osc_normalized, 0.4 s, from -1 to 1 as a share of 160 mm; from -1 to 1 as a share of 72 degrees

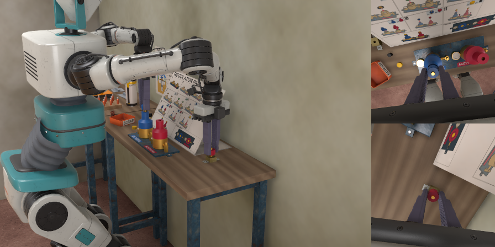R 449 -251 41, 0 0 -100, 97 24 0, 27. L 347 62 134, 0 0 -100, -9 -100 0, 28. Base. Camera -354 -1477 629, 47 82 -32, 87 -50 0

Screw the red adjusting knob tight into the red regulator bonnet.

[0.000, 0.000, 0.000, 0.000, 0.000, 0.000, 0.69, 0.004, 0.000, -0.005, 0.001, 0.000, -0.239, 0.67, 0.000, 0.000, 0.000]
